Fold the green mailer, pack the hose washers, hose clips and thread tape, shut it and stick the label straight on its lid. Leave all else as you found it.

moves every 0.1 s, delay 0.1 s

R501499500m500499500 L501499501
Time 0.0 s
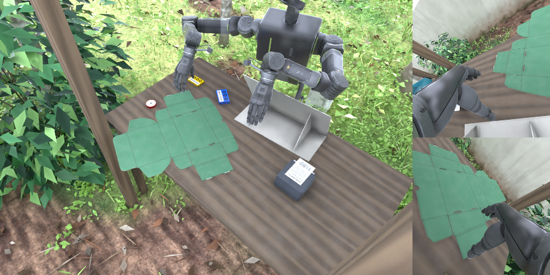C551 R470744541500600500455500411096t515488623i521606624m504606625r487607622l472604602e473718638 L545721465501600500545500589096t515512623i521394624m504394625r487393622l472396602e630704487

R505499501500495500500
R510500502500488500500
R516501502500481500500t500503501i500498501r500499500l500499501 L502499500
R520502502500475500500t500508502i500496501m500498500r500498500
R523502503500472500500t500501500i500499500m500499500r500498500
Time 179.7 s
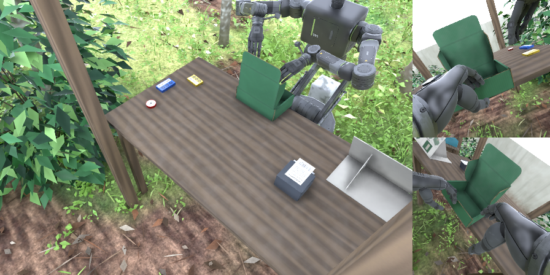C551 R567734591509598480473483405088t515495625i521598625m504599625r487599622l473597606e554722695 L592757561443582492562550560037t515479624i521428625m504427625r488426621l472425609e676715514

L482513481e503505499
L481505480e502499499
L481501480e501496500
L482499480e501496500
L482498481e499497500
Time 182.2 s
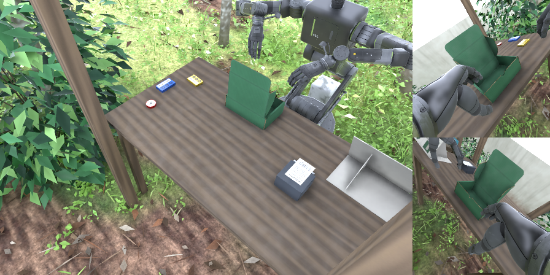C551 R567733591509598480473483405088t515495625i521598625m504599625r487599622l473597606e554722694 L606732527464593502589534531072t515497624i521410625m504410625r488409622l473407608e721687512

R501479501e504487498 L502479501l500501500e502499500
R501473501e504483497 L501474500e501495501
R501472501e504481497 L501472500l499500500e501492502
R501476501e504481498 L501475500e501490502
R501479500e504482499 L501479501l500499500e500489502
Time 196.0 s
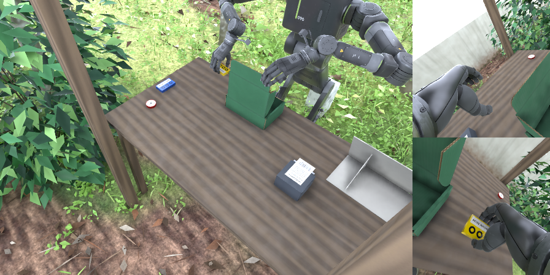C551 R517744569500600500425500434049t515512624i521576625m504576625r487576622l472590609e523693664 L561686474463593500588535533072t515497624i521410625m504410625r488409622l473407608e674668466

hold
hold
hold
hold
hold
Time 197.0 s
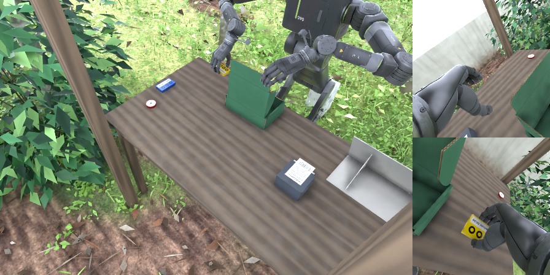C551 R516744570500600500425501434049t515512625i521576625m504576625r487576622l472590609e523692664 L560686474463593500588534533072t515497624i521410625m504410625r488409622l473407608e674668466

R490445492
R490442490
R495446488
R507458482500499500500
R520472474500498500500
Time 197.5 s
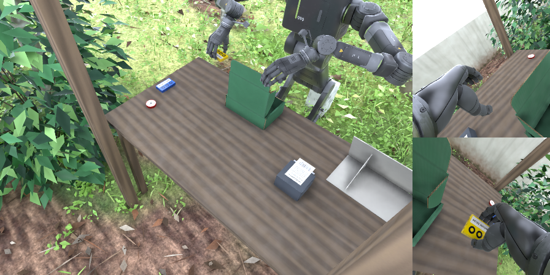C551 R511716565500600500424500434049t515512625i521576625m504576625r487576622l472590609e517687657 L560686474463593500588534533072t515497624i521410625m504410625r488409622l473407608e674668466

R533486466500497500500
R542494461500497500500t499516498e495515436
R546498459501497500500e497509434
R547498459500497500500e497494437
R546500460500497500500e497481442
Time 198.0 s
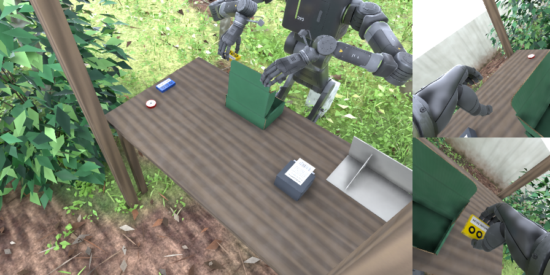C551 R528709547500600501428501431049t515512625i521576625m504576625r487576622l472590609e513694628 L559687474464593500588534533072t515497624i521410625m504410625r488409622l473407608e674668466

R544503463500497500500e499476447
R536514470e502485460
R526527479499498500500e507503476
R513543489e508519496
R505554497e508527509
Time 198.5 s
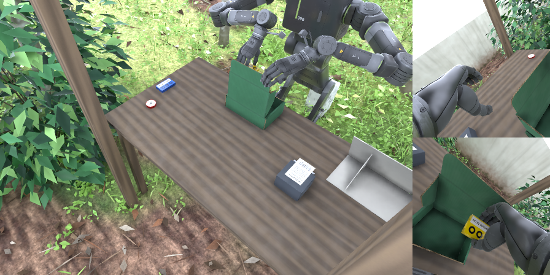C551 R547715529500600501430500428049t515512625i521576625m504576625r487576622l472590609e513687604 L560687474463593501588534533072t515497624i521410625m504410625r488409622l473407608e674668466

R501559502e508528516
R500561503e510529517
R500561502e513531517
R500559501e513528514
R500546501
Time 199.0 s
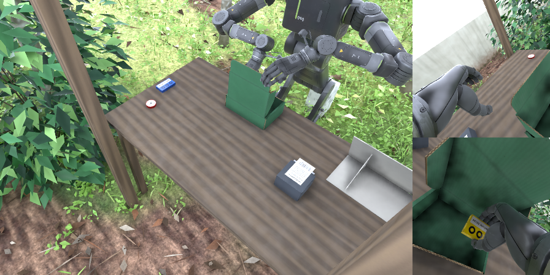C551 R548745528500600501431500428049t515512625i521576625m504576625r487576622l472590609e518702610 L560686474463593500588534533072t515497624i521410625m504410625r488409622l473407608e674668466

R500532502500500500500
R500524502
R500523502
R500520501
R500516501
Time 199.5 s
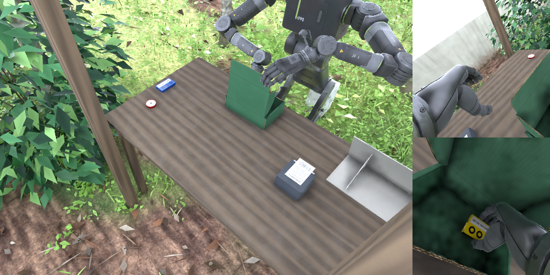C551 R548763529500600501431501428049t515512625i521576625m504576625r487576622l472590609e523709614 L560686474463593500588534533072t515497624i521410625m504410625r488409622l473407608e674668466

R500512501
R500509501
R500504501
hold
hold
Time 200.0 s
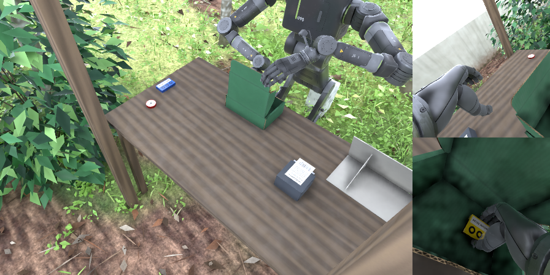C551 R548770529500600501431501428049t515512625i521576625m504576625r487576622l472590609e524712614 L560686474463593500588534533072t515497624i521410625m504410625r488409622l473407608e674668466

Rt500512499i500494499m500497500r501498500
Rt500504500i500498500m500499500r500499500
R501499501t500499500i500501500m500501500r500501500
Rt500499500i500501500m500501500r500501500l500501499
Rt500499500i500502500m500502500r500502500l500502499
Rt500498500i500502500m500503500r500503500l500504499
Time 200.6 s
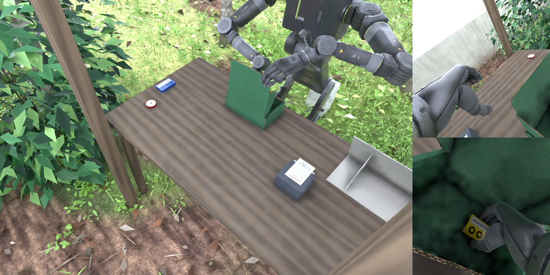C551 R548770529500600501431501428053t515510625i521578625m504578625r488577622l473589609e525712614 L560687474463593500588534533072t515497624i521410625m504410625r488409622l473407608e674668466

Rt500495500i500507500m500507500r500507500l500507498
Rt500493500i500510500m500510500r500511500l500507497
Rt500496500l500505498
Rt500499500l499503499
Rl499501500
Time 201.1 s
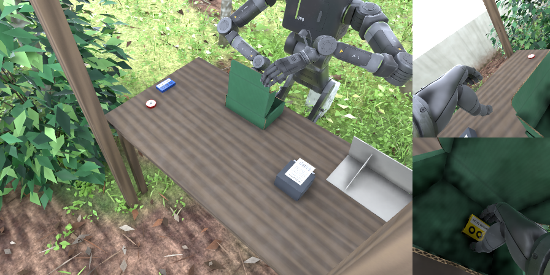C551 R548770529500600501431501428069t515504625i521588626m504588625r488588622l473596607e525712614 L560687474463593500588534533072t515497624i521410625m504410625r488409622l473407608e674668466

R500499501l500498501
Rl500497501
Rl500496501
Rl500497501
R500496501l500498501
R500482501e494492498
R500464501e490485496
R500447501e488480494
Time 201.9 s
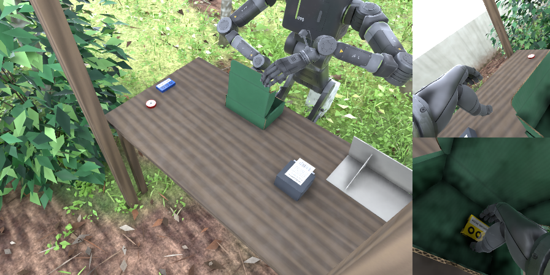C551 R548767529500600501431501428069t515504625i521588626m504589625r488589622l472591608e524711614 L560687474463593500588534533072t515497624i521410625m504410625r488409622l473407608e674668466

R500438501e487478492
R500432501498497500500e485474493
R500432500497494500500e484473496
R499431500494490499500e484470502
R498432500492486499500e484469509
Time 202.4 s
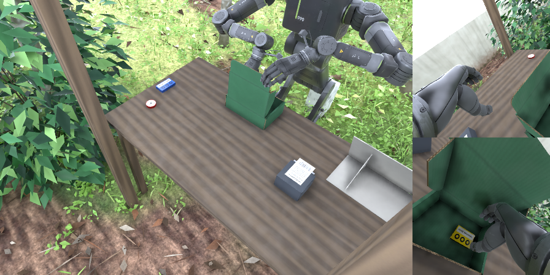C551 R548736528500600498434498425069t515504625i521588626m504589625r488589622l472591609e517699611 L560687474463593501588534533072t515497624i521410625m504410625r488409622l473407608e674668466

R497432500490483500500e484469515
R497432500490482500500e486469517
R494438501490483499500e489471521
R488443503491485499500
R474459508493489499500
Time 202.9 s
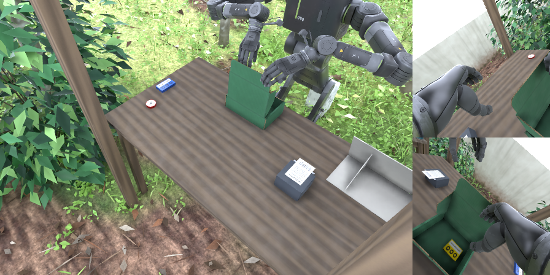C551 R547705527503599484455487412069t515504625i521588626m504589625r488589622l472591609e509683619 L560686474463593500588534533072t515497624i521410625m504410625r488409622l473407608e674667466

R460474514496493499500
R446488519
R441495521
R446499519499500500500
R458500515
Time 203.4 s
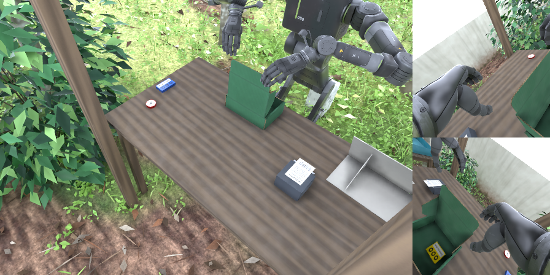C551 R525690534507597476468480408069t515504625i521588626m504589625r488589622l472591609e509676639 L560686474463593500588534533072t515497624i521410625m504410625r488409622l473407608e674667466

R476500509
R492499504
hold
hold
hold
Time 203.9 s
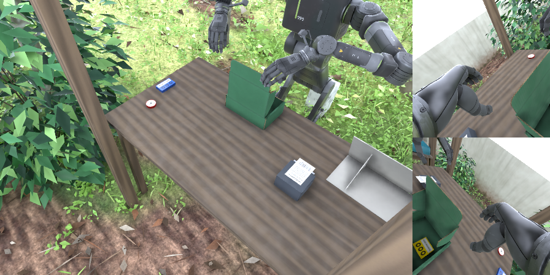C551 R513690538507597476468479408069t515504625i521588626m504589625r488589622l472591609e510675647 L559687474464593500588534533072t515497624i521410625m504410625r488409622l473407608e674667466

hold
hold
R502499500
hold
hold
hold
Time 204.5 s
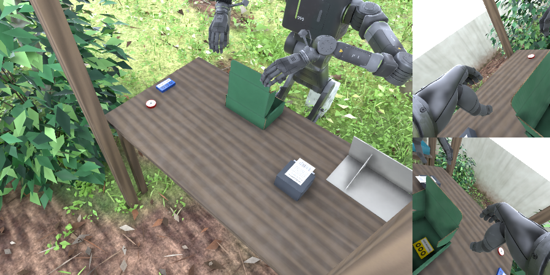C551 R513690538507597476468479408069t515504625i521588626m504589625r488589622l472591609e510675646 L559686474464593500588534533072t515497624i521410625m504410625r488409622l473407608e674667466

B502498500
B509491500
R500499501 B520480500
B530470500
B538463500
B543459500
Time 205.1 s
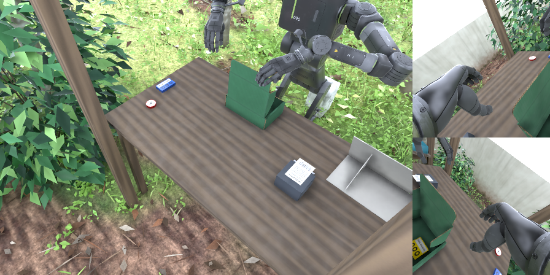C551 R506689538506597476468479408069t515504625i521588626m504589625r488589622l472591609e500675646 L552686474463593500587535533072t515497624i521410625m504410625r488409622l473407608e664667466

B545457501
B543457501
B540461500
B532468500
B524476500
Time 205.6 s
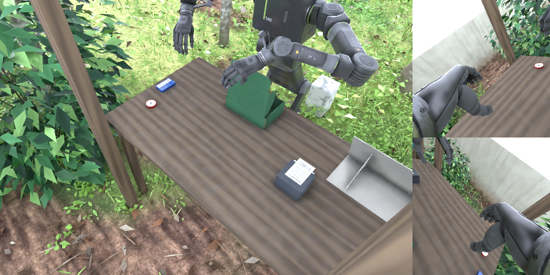C551 R472690537507597476468479408069t515504625i521588626m504589625r488589622l472591609e469675645 L518687473464593500588534534072t515497624i521410625m504410625r488409622l473407608e634667465

B514486500
hold
hold
hold
hold
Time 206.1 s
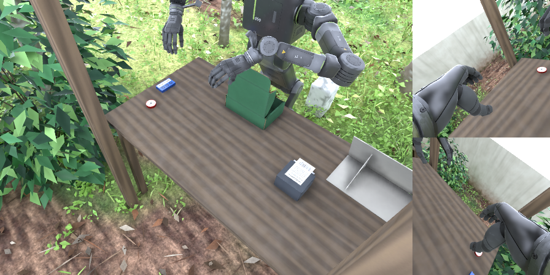C551 R463690537507597476468479408069t515504625i521588626m504589625r488589622l472591609e459675645 L509686473463593500588534533072t515497624i521410625m504410625r488409622l473407608e625667465

hold
hold
hold
hold
hold
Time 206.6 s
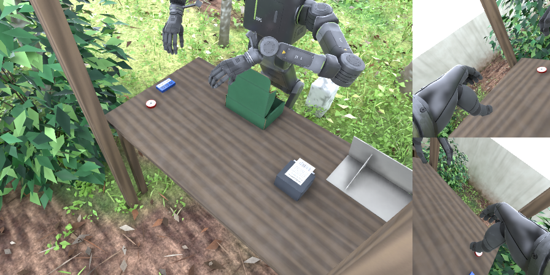C551 R463690537507597476468479408069t515504625i521588626m504589625r488589622l472591609e459675645 L509687473464593500588534533072t515497624i521410625m504410625r488409622l473407608e624667465

hold
R496511507501494501500i500501500m500501500r500501500l500501500
R490525513502487502500t500498500i500502500m500502500r500502500l500502499
R484538520503482503500r500502500
R482544524503478504500t500498500i500502500m500502500r500503500l500502499
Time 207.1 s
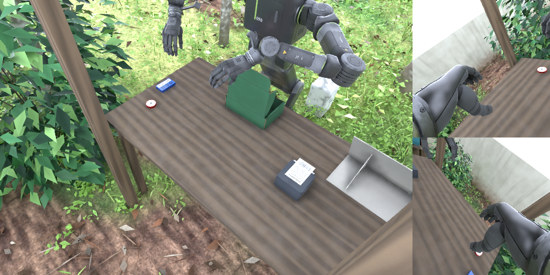C551 R461695539507597478476480405070t515504625i521589626m504590625r487590622l472592608e460675649 L509686473463593500588534533072t515497624i521410625m504410625r488409622l473407608e624667465

R481546525504477505500i500502500m500502500r500502500
R481547525504476505500t500498500i500503500m500502500r500502500l499505498
R482547525504476505500i500502500m500502500
R482547525504476505500t500497500i500502500m500502500r500502500l499505498
R482548525504475505500m500502500
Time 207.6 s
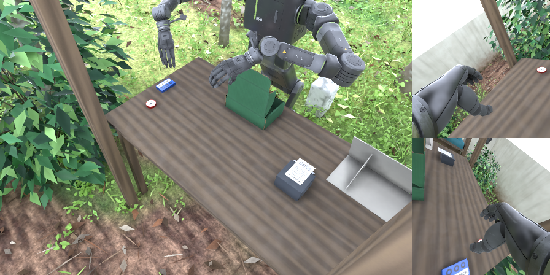C551 R451719552507599487517486402076t515501625i521593626m504592625r487593622l473591608e464680655 L509686473463593500588534533072t515497624i521410625m504410625r488409622l473407608e624667465

R482547524504475505500t500498500i500502500m500502500r500502500l500505498
R482547524504476505500r500502500
R483545523504477505500t500499500i500502500m500502500r500502500
R485540521504479504500t500499500e499510483
R489531517503483504500
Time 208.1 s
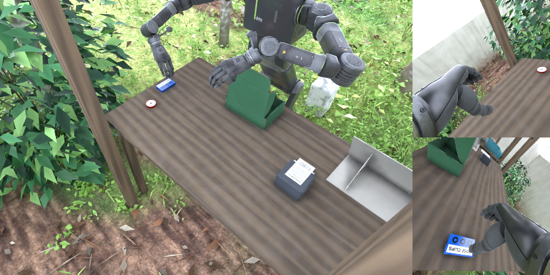C551 R441744565503600497557495418082t515498625i521595626m504595625r487596622l473596607e464688649 L509686473464593500588534533072t515497624i521410625m504410625r488409622l473407608e624667465

R494517510502490503500
R498506504
hold
R501498500
hold
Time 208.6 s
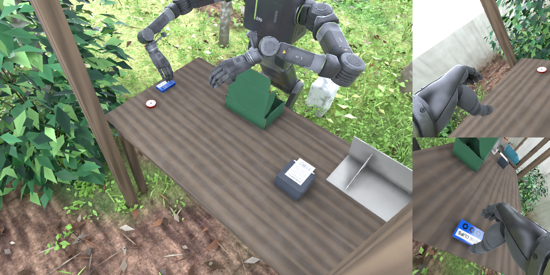C551 R438753570500600500570500428084t515498625i521596626m504596625r487596622l473596606e464690645 L509686473464593500588534533072t515497624i521410625m504410625r488409622l473407608e624667465

hold
hold
R500498500
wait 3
R501513500
R500526501500499500500t500499500i500501500
R500534501t500504501i500498501m500499500
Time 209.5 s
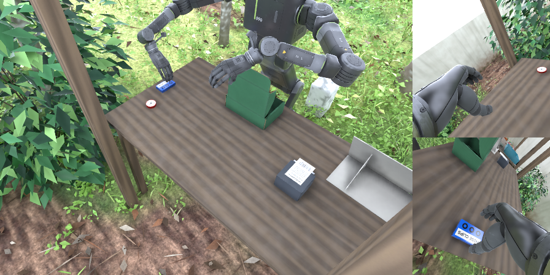C551 R438753570500600500569500428084t515498625i521596626m504596625r487596622l473596606e464691644 L509686473464593500588534533072t515497624i521410625m504410625r488409622l473407608e624667465

R500532501t500501500i500499500m501500500
R501526501t500503500m500499500
R501518501t500506501i500497500m500498500
R501508500t500509501i500496501m500497500
Rt500497499i500501500m500501500
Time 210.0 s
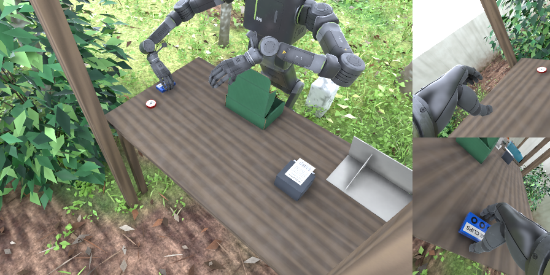C551 R437769570500600500570500429080t515500625i521595626m504595625r487596622l473596606e466697639 L509687473464593500588534533072t515497624i521410625m504410625r488409622l473407608e624667465

Ri500503499
Rt500493499
R501499501t500501500i500500499m500497500r500498500l500498501
Rt500504500i500495500m500495500r500496500l500496502
Ri500494500r500496500l500496502
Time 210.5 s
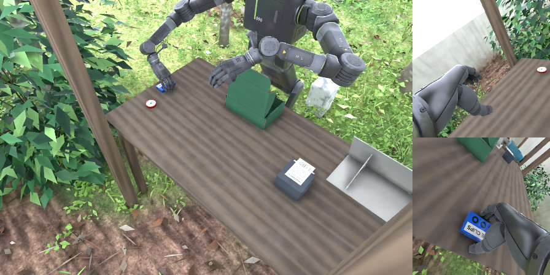C551 R437770570500600500570500429081t515499625i521595625m504595625r487596622l473596607e466698639 L509686473464593500588534533072t515497624i521410625m504410625r488409622l473407608e624667465

Rt500504500i500494500m500495500r500496500l500496502
Rt500504500i500494500m500495500r500496500l500496501
Rt500504500i500494500m500495500r500495500l500495501
Rt500504500i500494500m500495500r500495500l500495500
Rt500504500i500494500m500495500r500495500l500495500
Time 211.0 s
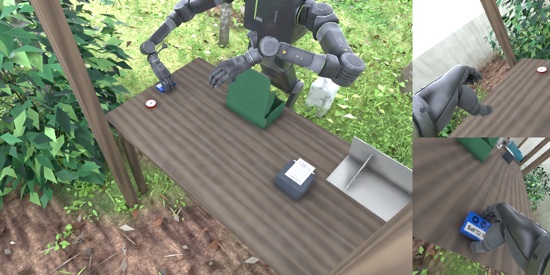C551 R437770570500600500570500429065t515506625i521585625m504587625r487589622l473588609e466698639 L509686473464593500588534533072t515497624i521410625m504410625r488409622l473407608e624667465

Rt500504500i500495500m500495500r500495500l500496500
Rt500504500i500495500m500495500r500495500l500495500
Rt500499500i500500501m500495500r500495500l500495500
Rm500499500r500495500l500495500
Rt500506500i500497500r500494500
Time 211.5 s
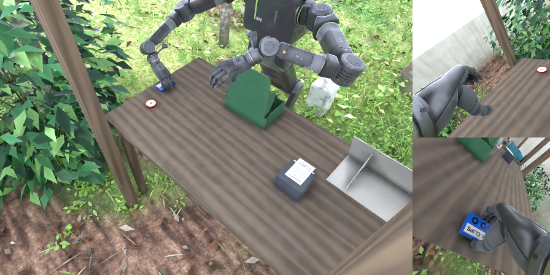C551 R437770570500600500570500429056t515509625i521580626m504580626r488581622l473580609e466698639 L509686473464593500588534533072t515497624i521410625m504410625r488409622l473407608e624667465

Rt501513499i500494499m500499499
Rt501516499i500492499m500497499r500498499
Ri500493499r500497499
Rt500516498i500491498m500495499l500498500
Rr500497500
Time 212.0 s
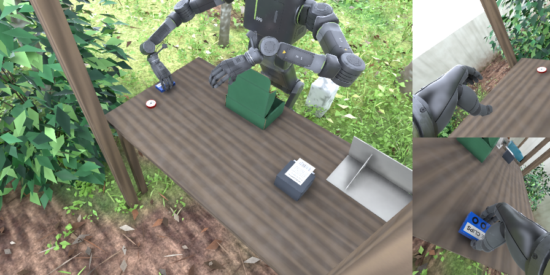C551 R437770570500600500570500429054t516510625i521579626m504579625r487579621l473577609e466698639 L509686473464593500588534533072t515497624i521410625m504410625r488409622l473407608e624667465

Rt499516498i500491499
R501496500 L503499499
R501484500 L514499493500500499500
R501470500 L528499486501500498500
R501456500 L542499479502500497500
